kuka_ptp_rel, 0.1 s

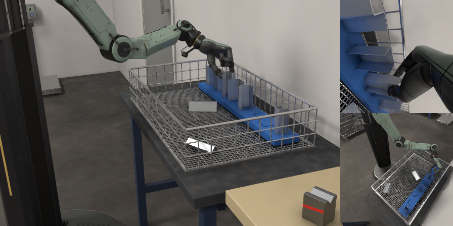R joints -52 29 70 -54 -75 10, 622 373 131, 37 -64 -68, 87 49 2, 11, tips 20 34 148, 21 76 150, 9 54 76, -13 52 68. Torso joints 649. Base. Camera 709 -1371 644, -17 92 -36, 98 17 -4

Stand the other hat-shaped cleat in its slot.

PTP_REL {A1 0.03, A2 -0.13, A3 -0.11, A4 -0.05, A5 0.17, A6 0.20}
GRIP(0.0)
